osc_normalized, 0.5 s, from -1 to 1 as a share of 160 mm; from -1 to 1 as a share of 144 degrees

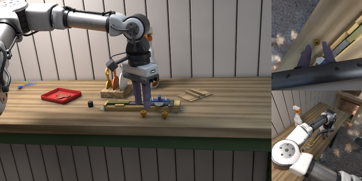R 647 134 51, 0 0 -100, -29 96 0, 29. Base. Camera 342 -650 401, 32 88 -35, 92 -37 -9

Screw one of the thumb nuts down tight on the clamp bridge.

[-0.006, 0.002, -0.122, 0.000, 0.000, -0.034, 0.47, 0.000, 0.000, 0.000]
